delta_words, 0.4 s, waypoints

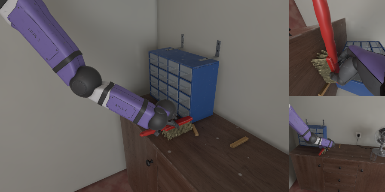R 108 525 753, 58 75 30, -50 4 86, 30, tips 15 21 122, 21 66 123, 4 66 123, -13 59 119, -27 60 108. Camera 579, -2 44 90, 100 5 0

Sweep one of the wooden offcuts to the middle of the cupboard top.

R right 29 up 1 near 1 cw 1 close 15t501527490i499484496m500488495l500500500
